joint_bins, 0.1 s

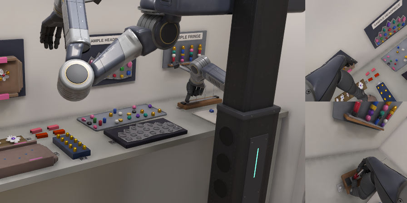R joints -34 -4 28 109 -25 -73 60, 452 -242 854, 19 10 -98, 66 -75 5, 15, tips 17 26 107, 17 68 108, 6 43 74, -10 40 66, -21 40 58. L joints 91 69 -43 116 79 -104 10, 354 402 1149, 0 0 -100, -100 0 0, 96, tips 15 12 123, 21 -106 124, 4 -106 125, -13 -107 122, -28 -104 102. Torso joints 625. Base. Camera -941 947 1434, 77 -55 -31, -57 -82 6

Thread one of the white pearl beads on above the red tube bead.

129 131 128 133 128 122 123 40 128 128 128 128 128 128 128 128 128 128 128 128 128 128 128 128 128 128 128 128 128 128 255 128 128 128 128 128 128 128 128 128 128 128 128 128 128 128 128 128 128 128
